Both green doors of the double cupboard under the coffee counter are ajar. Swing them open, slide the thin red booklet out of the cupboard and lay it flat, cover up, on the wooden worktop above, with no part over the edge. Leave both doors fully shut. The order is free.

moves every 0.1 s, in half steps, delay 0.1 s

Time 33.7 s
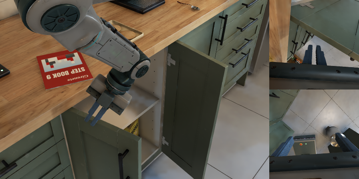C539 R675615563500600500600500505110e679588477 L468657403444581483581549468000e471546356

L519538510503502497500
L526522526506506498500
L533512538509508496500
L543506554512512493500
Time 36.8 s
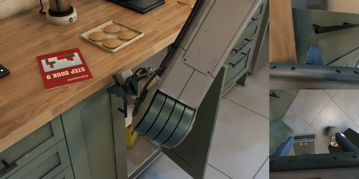C539 R675614562500600500600500505110e679588477 L476673460436556552539582459000e513600351

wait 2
L533486495498504496500
L568474492500508494500
L605462492497514488500
L627456500497516486500
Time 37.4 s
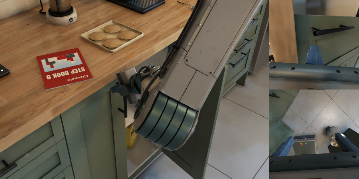C539 R675614563500600500600500505110e679588477 L482671460439558553540581458000e514600350

L639456517495520483500
L640458536495520483500
L636464553494522481500
L632466565492522481500
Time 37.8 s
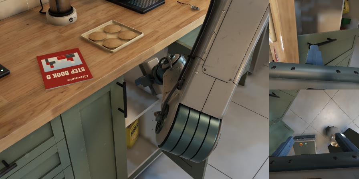C539 R675614562500600500600500504110e679588477 L502665462449564557543577452000e523602345

L630468575492522481500
L629470577491520482500
L628472580489520483500
L625474583490520485500
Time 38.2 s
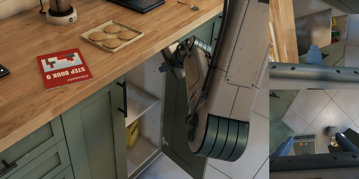C539 R675614562500600500600500505110e679588477 L526660475464572559544569442000e540611351

L622474586490520485500
L619476590490518487500
L616478593488516487500
L612482595489516489500
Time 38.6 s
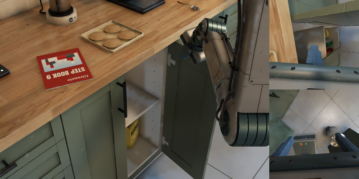C539 R675614562500600500600500504110e679588477 L546656489476578557543561434000e559620365

L608490596489514489500
L601500595490514491500
L580524573493510492500
L554544547
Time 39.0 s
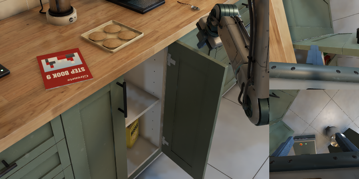C539 R676614562500600500600500505110e679588477 L563655505485583554540555427000e578622384

L524558516497502499500
L502554495
L488540481
L481526475501498502500
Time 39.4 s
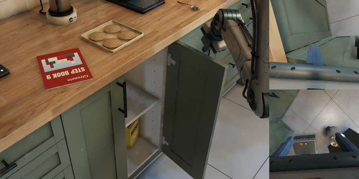C539 R676614562500600500600500505110e679588477 L568664509487584552539553425000e582622390

L476514473
L471508466500496504500
L457504453500494504500
L444500441500492506500
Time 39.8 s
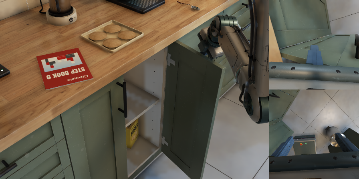C539 R676614562500600500600500504110e679588477 L564667505485584552540554426000e579622386

L423500428499490509500
L408500423500488511500
L393502427503486514500
L384504437509486518500
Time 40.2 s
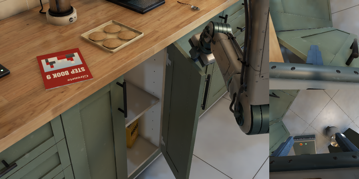C539 R676614562500600500600500505110e679588477 L551668493478583551541555428000e571622376

L377508453518486523500
L379510469523486525500
L389512487526486526500
L400514504523486525500
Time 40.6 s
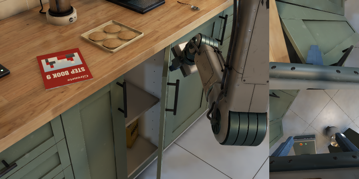C539 R675614562500600500600500505110e679588477 L531669486464574556540567437000e555619366

L415514515521486524500
L426512524520486522500
L437508526516488519500
L446506526513488516500
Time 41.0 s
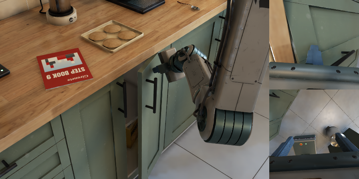C539 R675614562500600500600500505110e679588477 L518672488451563561535578448000e548619366

L452504524510490515500
L456504524510492513500
L468500517508494510500
hold
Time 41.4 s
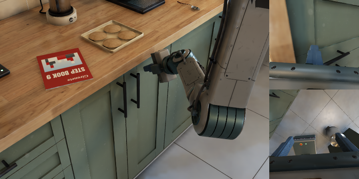C539 R675614562500600500600500505110e679588477 L510673493443554562531584455000e545620371

hold
hold
hold
L517494482497500499516
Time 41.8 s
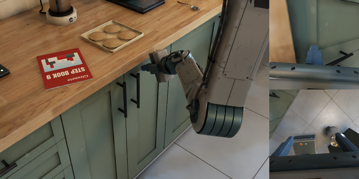C539 R675614562500600500600500505110e679588477 L508673494440551562529586458000e545620373

L532488467497500499540
L555480443497500497540
L568472429497500497540
L579468418496500495540
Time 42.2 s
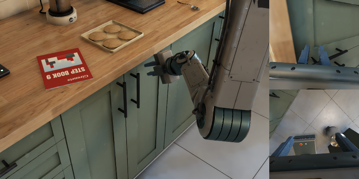C539 R675614563500600500600500505110e679588477 L513672489441553561530585456034e548619369

L580468416494500496540
L579470418496500495537
L575472424496500495528
L560476436496500495500
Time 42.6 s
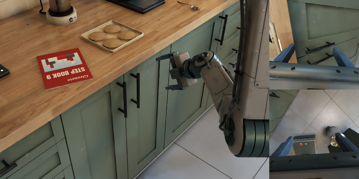C539 R675614562500600500600500504110e679588477 L525667477442556560532583454100e559616355

L546482453
L525488472
hold
hold
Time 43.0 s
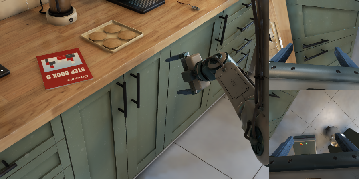C539 R676614562500600500600500504110e679588477 L533664468443558558534581452110e569612347

hold
hold
hold
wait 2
L499500498
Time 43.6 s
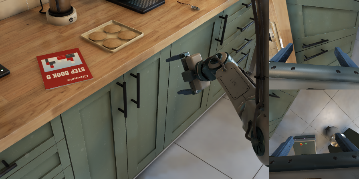C539 R675614562500600500600500505110e679588477 L533664468443558559534581452110e570612347

hold
hold
hold
hold
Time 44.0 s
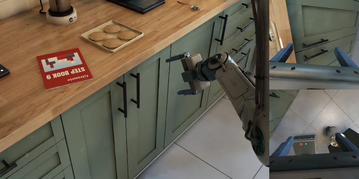C539 R675614562500600500600500505110e679588477 L533664468443558559534581452110e570612347

hold
hold
hold
hold
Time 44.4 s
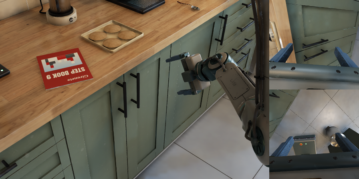C539 R675614562500600500600500504110e679588477 L533664468443558559534581452110e570612347

hold
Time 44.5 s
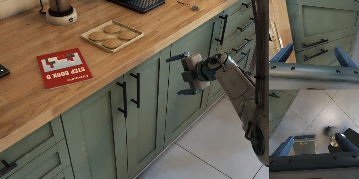C539 R675614562500600500600500504110e679588477 L533664468443558559534581452110e570612347

hold
hold
hold
hold
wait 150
done
